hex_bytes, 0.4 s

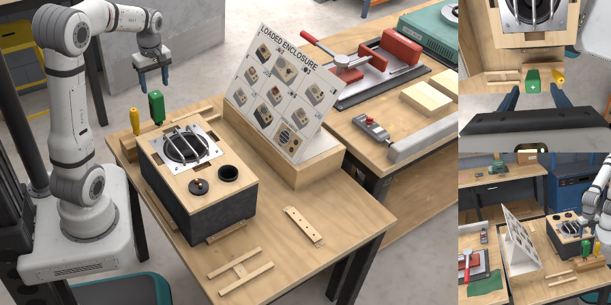R -219 872 1190, 0 100 -1, -82 0 -57, 64. Base. Camera 1143, 1 70 71, 100 -2 0

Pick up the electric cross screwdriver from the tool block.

77A7D68BB8008008006A1800800800
